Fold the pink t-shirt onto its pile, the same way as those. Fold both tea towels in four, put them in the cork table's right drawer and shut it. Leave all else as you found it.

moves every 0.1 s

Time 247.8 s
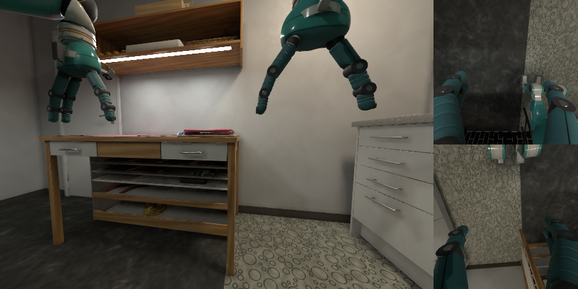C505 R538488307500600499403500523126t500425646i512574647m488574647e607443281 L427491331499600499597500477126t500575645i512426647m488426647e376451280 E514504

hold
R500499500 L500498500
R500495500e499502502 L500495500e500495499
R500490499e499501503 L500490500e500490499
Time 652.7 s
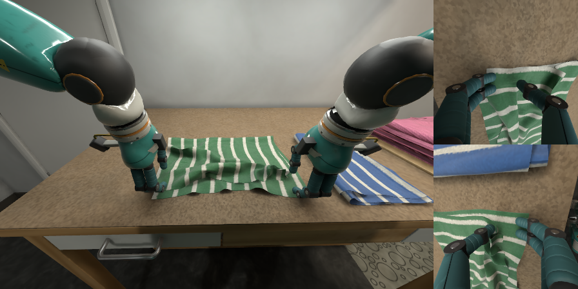C532 R548561310500596528500528404035t500473645i512525646m488525646e612476268 L467562313500595530500470595034t500527645i512476646m488476646e403472276 E500532

hold
Rm500510503 Li500490502m500490502
Ri500508502m500510503
Lm500489502
R500501498i500508502m500511502 L499504497i500490502
R500498499m500511502 L499504495m500489502
R500494499 L499503494i500489502
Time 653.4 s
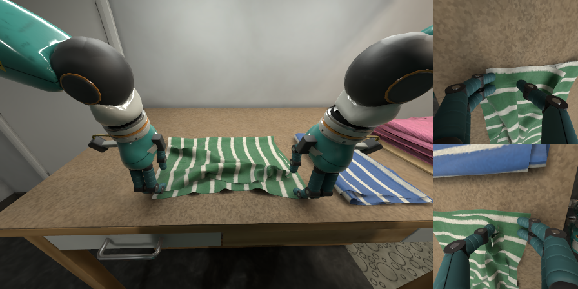C532 R548560309500596528500528404039t500473645i512529648m488529648e612475268 L467562312500595530500470595035t500527645i512475646m488475646e403472276 E500532

R500491499 L498503493m500488502
R499489501500500499500i500499499m500502500 L498503493i500489502
R498490502500501497500i500495499m500494499 L498504494i500491502
R496492501499501495500m500492498 L498504494i500492502m500491502
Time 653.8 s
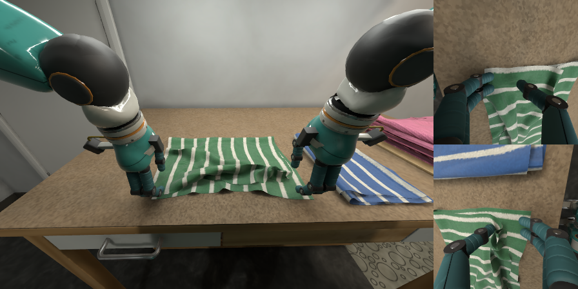C532 R548556309503596527500527404040t500473645i512529647m488532648e612473269 L466561310500595530500470595037t500527645i512472647m488473647e402472276 E500532

R493492502499501492500i500496499 L497504494
R492493502499502489500m500496499 L497504495i500493502
R491493502499502488500 L498505495i500494502
R491493502499502489500 L498505494m500493501
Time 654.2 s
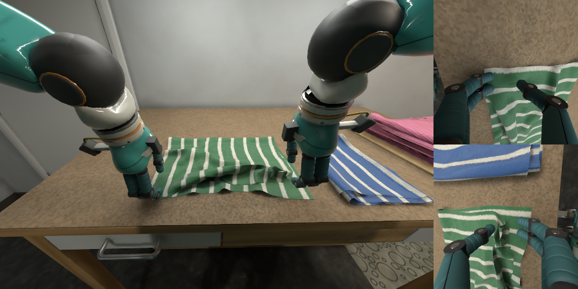C532 R545553310519595526503526403036t500473645i512526647m488527647e603472275 L466561309500595530500470595038t500527645i512472647m488472647e401472275 E500532

R492494501498502489500 L498505494i500495501
R493495501499501490500 L498505495m500494502
Li500495501
hold
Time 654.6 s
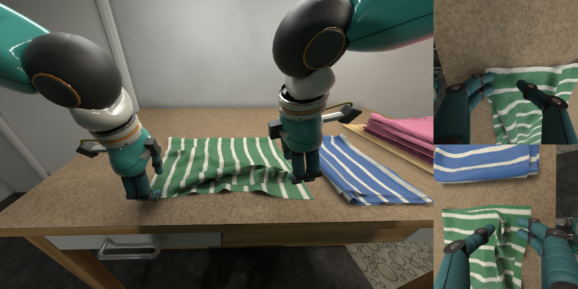C532 R543551310529592525504524403036t500473645i512526647m488526647e594471280 L466561308501595530500470595037t500527645i512473647m488473647e401472275 E500532

Li500495501
hold
Lm500493501
Li500495500
R499502503 L499504498i500496500
R499504506499501500500
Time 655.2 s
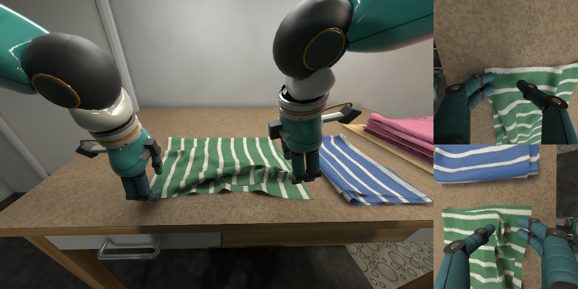C532 R543551311529593525504524403036t500473645i512526647m488526647e594471280 L466561307500596530500470596036t500527645i512473647m488474647e400472275 E500532

R499506507 L499503499
R499506507
R499506507 L499502499
R499505507 Li500497500
